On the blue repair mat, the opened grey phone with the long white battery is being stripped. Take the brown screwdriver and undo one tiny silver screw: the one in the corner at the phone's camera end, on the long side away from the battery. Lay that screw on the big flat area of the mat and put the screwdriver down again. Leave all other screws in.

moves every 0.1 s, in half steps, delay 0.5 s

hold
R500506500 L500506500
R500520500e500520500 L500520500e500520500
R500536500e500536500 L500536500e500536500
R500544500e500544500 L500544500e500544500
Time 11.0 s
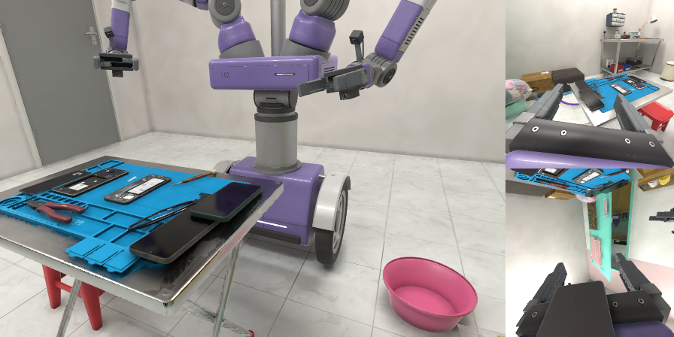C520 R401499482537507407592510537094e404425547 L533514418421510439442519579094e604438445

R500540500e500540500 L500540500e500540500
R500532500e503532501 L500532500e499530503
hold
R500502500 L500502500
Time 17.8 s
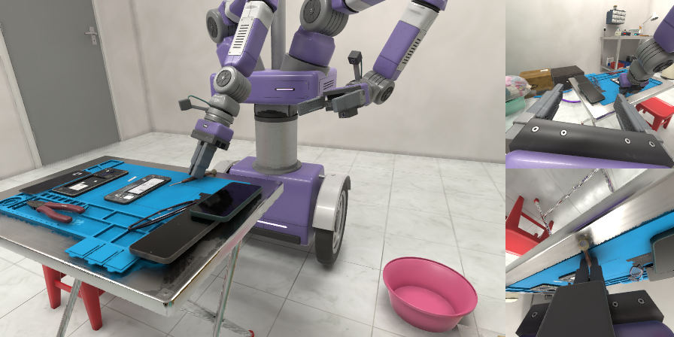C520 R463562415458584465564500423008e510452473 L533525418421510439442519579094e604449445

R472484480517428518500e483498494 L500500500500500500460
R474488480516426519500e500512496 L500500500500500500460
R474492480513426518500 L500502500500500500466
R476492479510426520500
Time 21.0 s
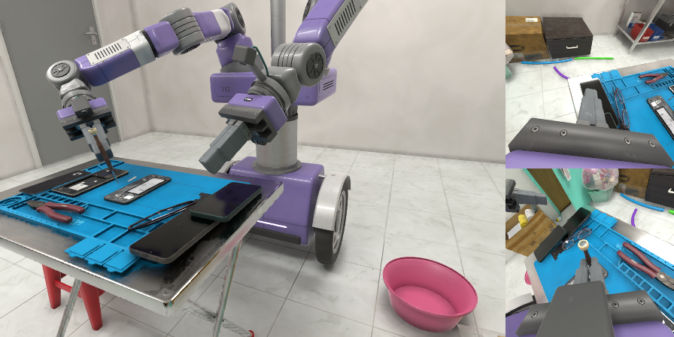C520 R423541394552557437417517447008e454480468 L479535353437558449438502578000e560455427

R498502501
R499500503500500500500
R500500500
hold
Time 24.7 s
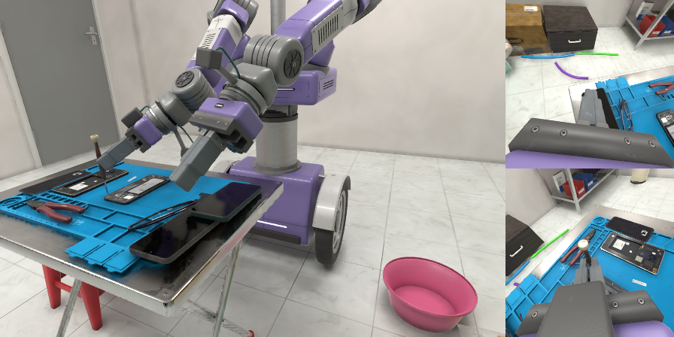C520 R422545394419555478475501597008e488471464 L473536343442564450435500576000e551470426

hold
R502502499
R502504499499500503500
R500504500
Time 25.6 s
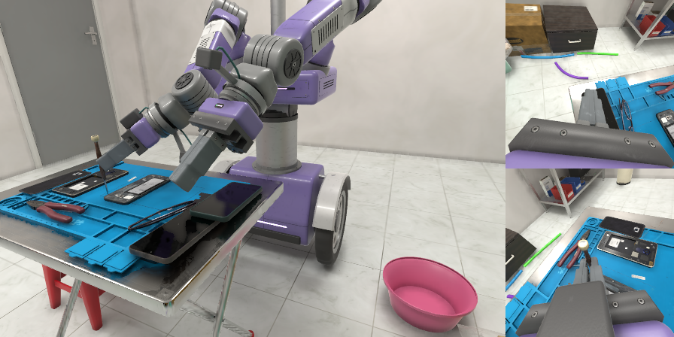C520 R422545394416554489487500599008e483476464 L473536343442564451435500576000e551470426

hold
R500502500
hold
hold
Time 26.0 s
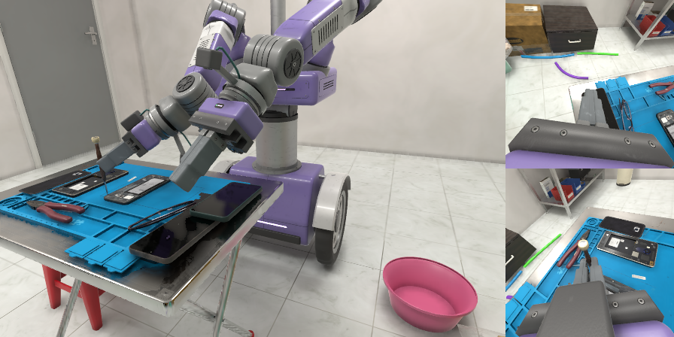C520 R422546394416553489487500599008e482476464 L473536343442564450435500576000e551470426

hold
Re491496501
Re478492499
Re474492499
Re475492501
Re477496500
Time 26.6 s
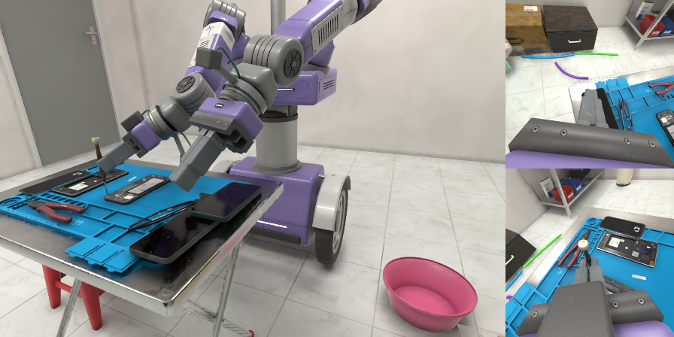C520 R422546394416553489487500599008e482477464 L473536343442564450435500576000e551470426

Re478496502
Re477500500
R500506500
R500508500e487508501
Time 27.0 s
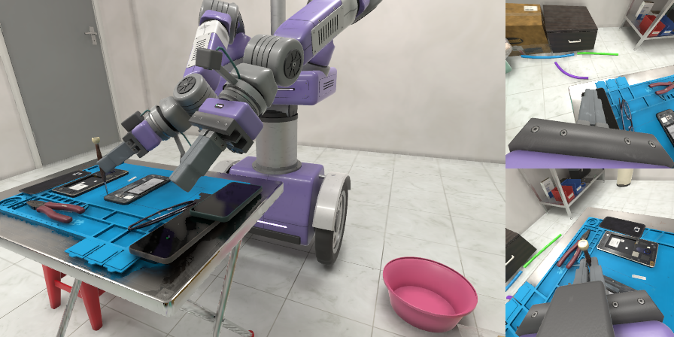C520 R422546394416553489487500599008e479476464 L473536343442564451436500576000e551470426

R500510500501496497500
R500510500501492497500 L500502500
R501510502501486497500
R501510502501480497500
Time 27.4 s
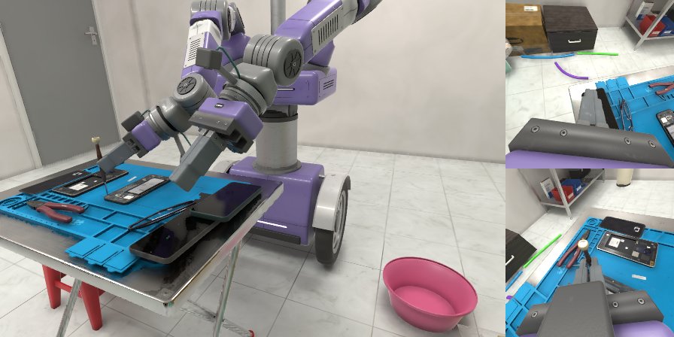C520 R422546394416553489487500599008e474475464 L473536343442564450435500576000e551470426

R499508503501474497500
R499508503502468499500
R499508503502460499500
R499508503502454496500
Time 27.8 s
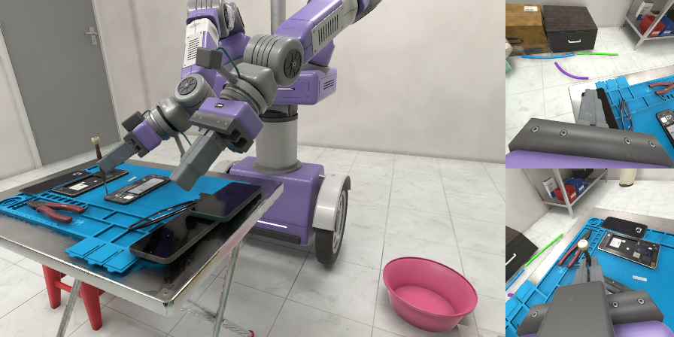C520 R422546394416553486484500599008e472474464 L473536343441564450436500576000e551470426

R498508504502452496500
R497508507503452498500
R497508507504450500500
R497508507503450498500
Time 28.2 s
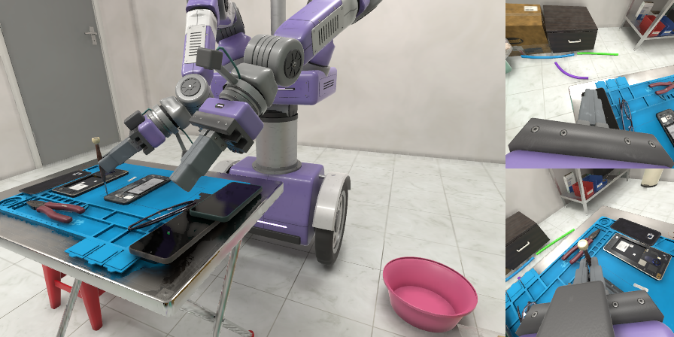C520 R422546394421552468462501593008e473463464 L473536343441564450435500576000e551470426

R497510507503448498500
R499510505503444498500
R498508504504442500500
R498510504504440500500
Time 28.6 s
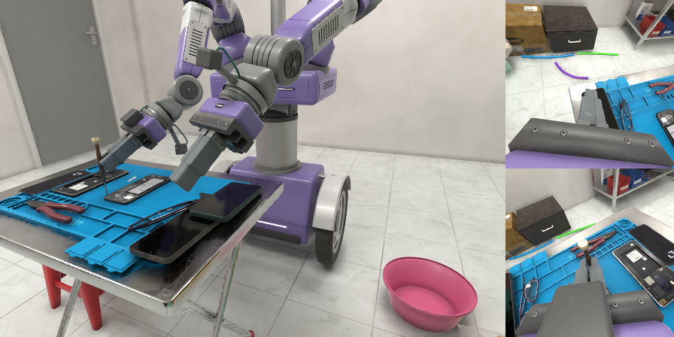C520 R422546394438552442432500573008e473453466 L473536343441564451436500576000e551470426

R498508504502442499500
R496508505502444499500e412518543
R495508503503446501500e429526537
R495506503501448502500e453530523
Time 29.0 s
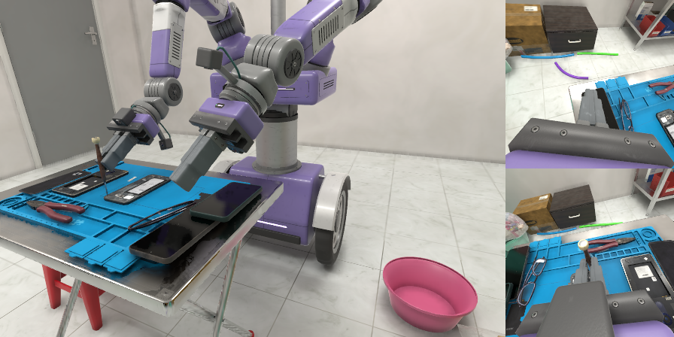C520 R422546394465552422409501541008e456448470 L473536343441564450435500576000e551470426

R494506501501448502500
R494506501503450501500
R495508503503452501500
R497508502501456502500
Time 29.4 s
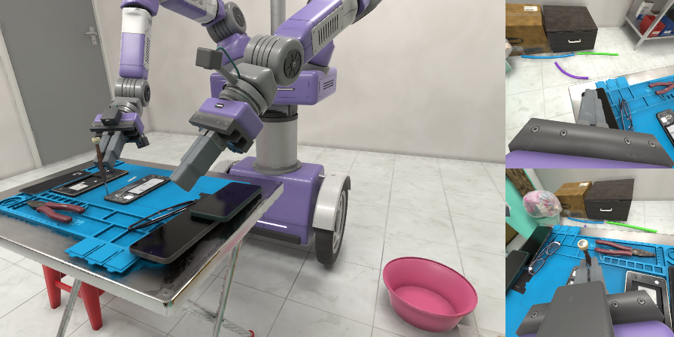C520 R422546394501552415400501500008e435450478 L473536343441564450435500576000e551470426

R497508502502460503500
R497508502502468503500
R498508501501476502500
R498508501503482501500
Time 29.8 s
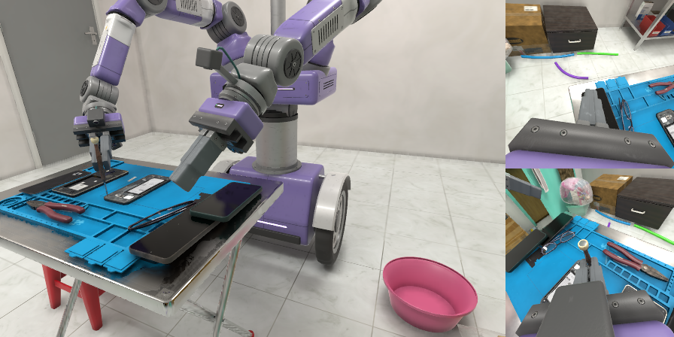C520 R421546394532552421407501463008e428457482 L473536343441564450436500576000e551470426

R499508503503488501500
hold
R499508503501498502500
hold
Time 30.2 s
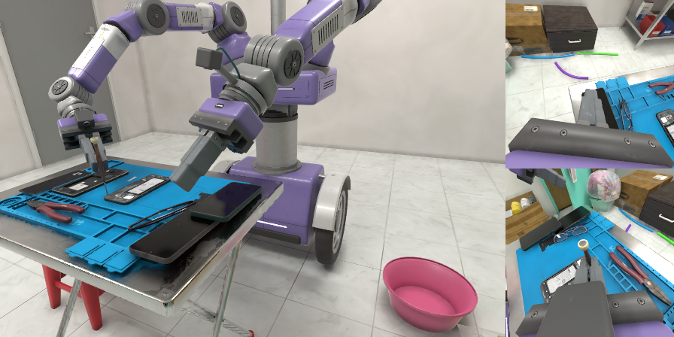C520 R420546394552552432421500439008e428469481 L473536343442564450435500576000e551470426

hold
R500500500
R501494497503502501500
R500492500501506502500
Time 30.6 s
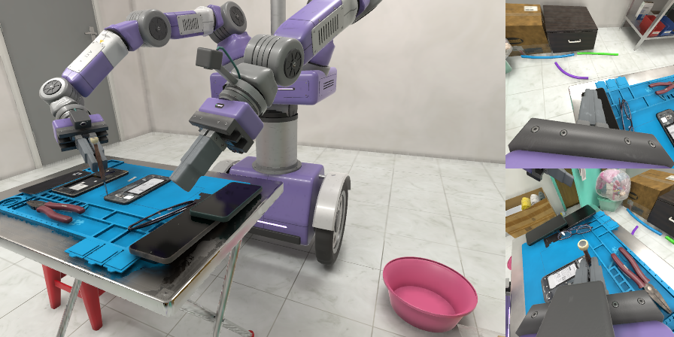C520 R420546394557552436425500434008e428477481 L473536343441564450435500576000e551470426

R498492501498514501500
R501496502499526498500
R502498499500538500500
R502498499500552500500
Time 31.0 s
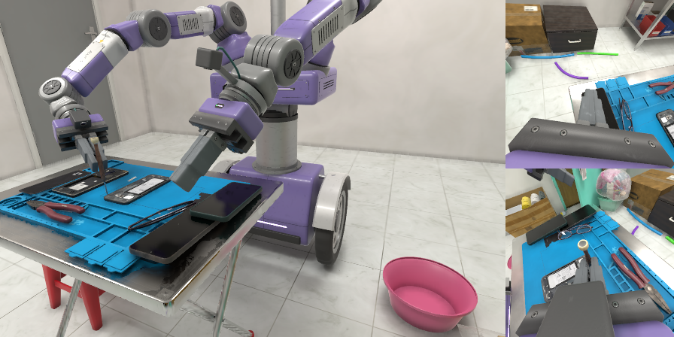C520 R420546394557553437425500433008e428477481 L473536343442564451435500576000e551470426

R503498501500560500500e499428514
R505500504502558499500
R505502504502552499500e507466503
R503502501503548501500
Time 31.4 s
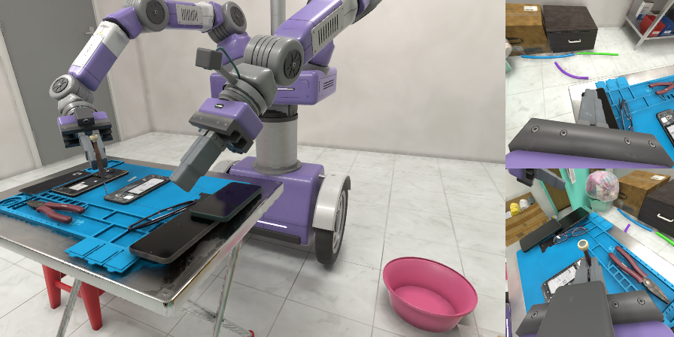C520 R420545394549553431419500442008e428467481 L473536343442564451435500576000e551470426

R500502500501548502500
R499500498500552500500
R497500499500556500500
R497500499499558503500
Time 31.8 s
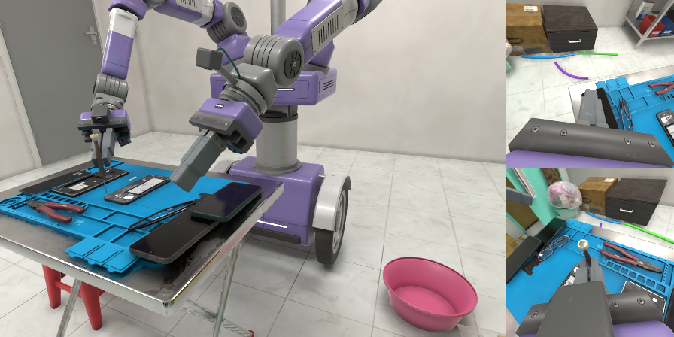C520 R421544394514553416401501484008e428453483 L473536343441564451435500576000e551470426

R499498498499560503500
R499498498499560503500
R498498497499558503500
R500498496498556501500e581528480
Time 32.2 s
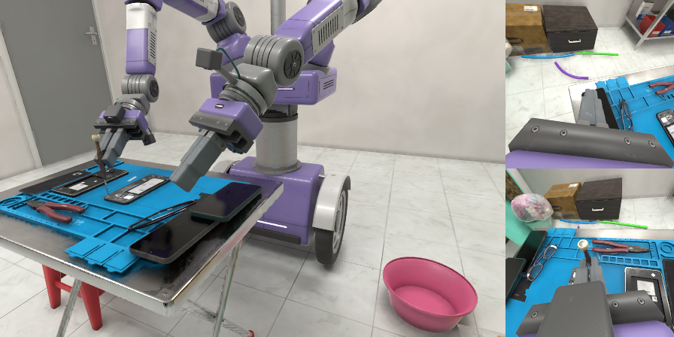C520 R422545395483554417402501521008e438447478 L473536343442564451435500576000e551470426

R501496495497556502500e541534487
R500498496498558501500e503546489
R499502498500564500500
R498504501500560500500
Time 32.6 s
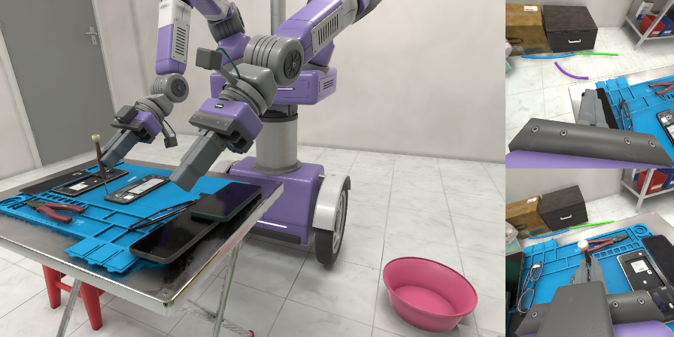C520 R422545395450554432420500560008e460447469 L473536343442564451435500576000e551470426

R503504501500550500500
R500502500500536500500
R500502500500522500500
R500500500500510500500
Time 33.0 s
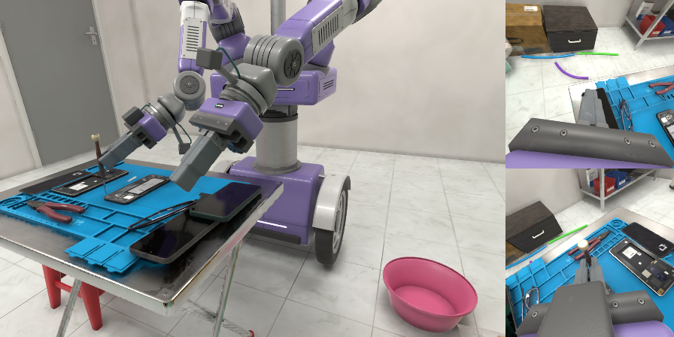C520 R422545394426553459452500588008e470454466 L473536343442564450435500576000e551470426

R500500500500504500500
hold
R499500498
hold
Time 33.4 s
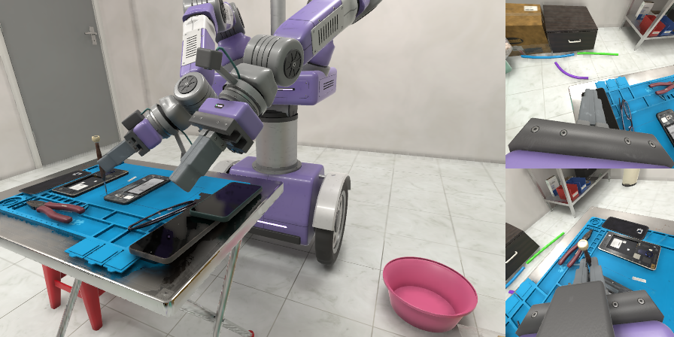C520 R422545394416553486483500599008e471471464 L473536343442564451435500576000e551470426

hold
R500500500499500498500
R498500501500500496500
R497502499
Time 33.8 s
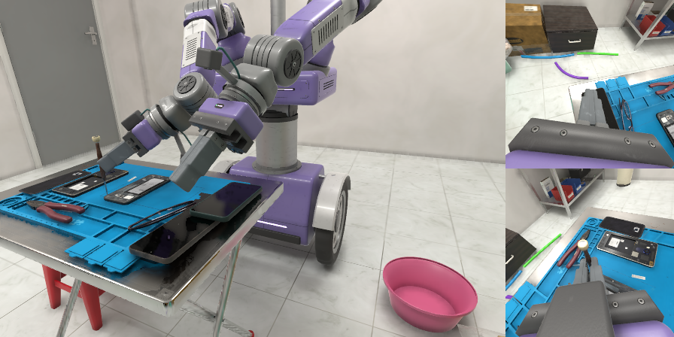C520 R422545394416553489487500599008e471475464 L473536343442564451435500576000e551470426

R499502498501500497500
R500502500
R500502500
hold
hold
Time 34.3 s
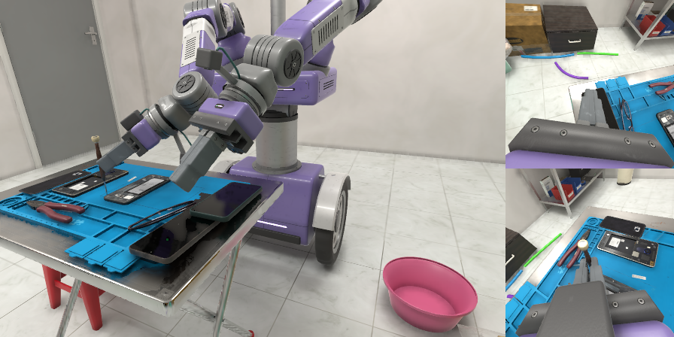C520 R422545394417554488486500599008e471474464 L473536343442564451435500576000e551470426

R500498500
R500496500
hold
hold
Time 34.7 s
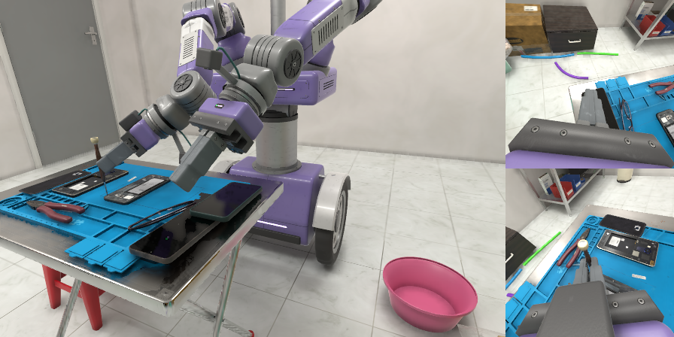C520 R422546394418555489486500599008e470474464 L473536343442564451435500576000e551470426

R501500502
R501502502
R500502500
R500504500
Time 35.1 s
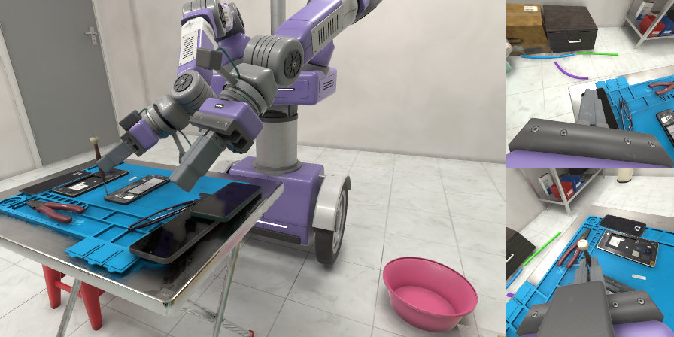C520 R422546394417555489486500599008e470474464 L473536343442564451435500576000e551470426

hold
R500502500
hold
hold
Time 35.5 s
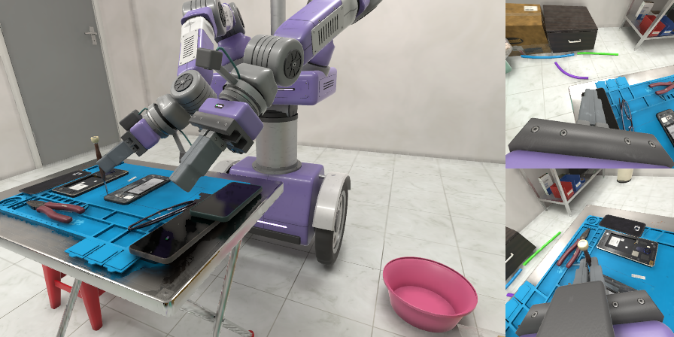C520 R422546394417555489486500599008e470474464 L473536343442564451435500576000e551470426

R500506500
R500508500
R500510500500498500500
R500510500502492499500
R500508500501486497500
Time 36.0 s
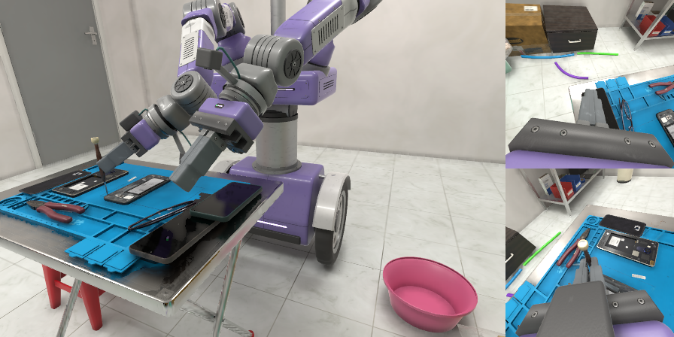C520 R422546394417555489486500599008e470474464 L473536343442564450435500576000e551470426

R500508500501480497500
R500508500501472497500
R499508503501466497500
R499508503501458497500
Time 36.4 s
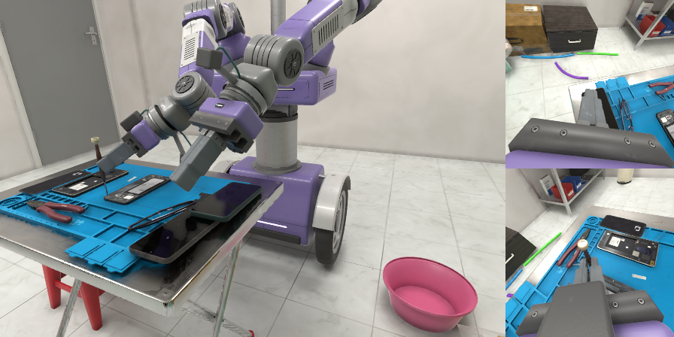C520 R422546394417554488486500599008e471475464 L473536343441564450435500576000e551470426

R499508503502454499500
R499506503502450499500
R498506504502448499500
R499508505503446498500
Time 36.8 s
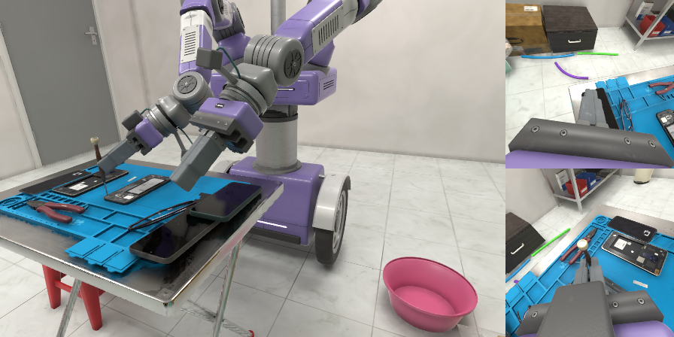C520 R422546393420554473469500595008e469466464 L473536343441564450435500576000e551470426

R499508505503446498500
R499508505503444498500
R500508504503442498500
R499508503503440498500
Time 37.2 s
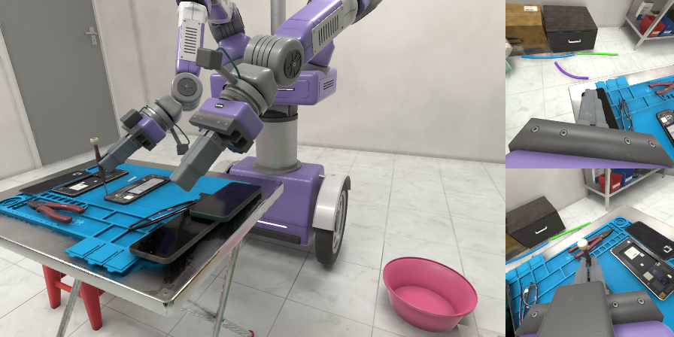C520 R422546394434554447438500578008e469454466 L473536343441564451436500576000e551470426

R499508503502440499500
R499508503502444499500e394522556
R499508503503452501500e407530555
R499508503503456501500e419536555
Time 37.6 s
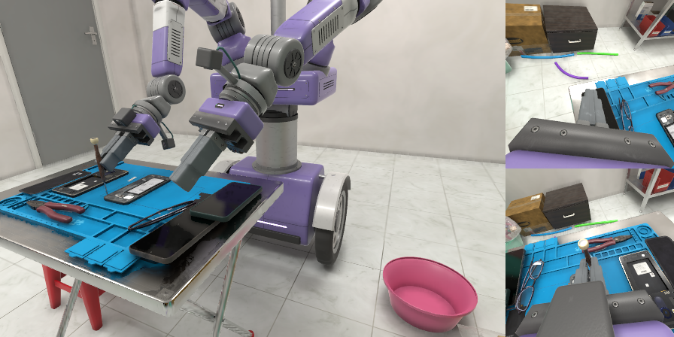C520 R422546394461554426412500547008e455448470 L473536343441564451436500576000e551470426

R499506503503460501500e435538548
R495506503501466502500e460532531
R494506501500468500500e488524507
R496506500500466500500
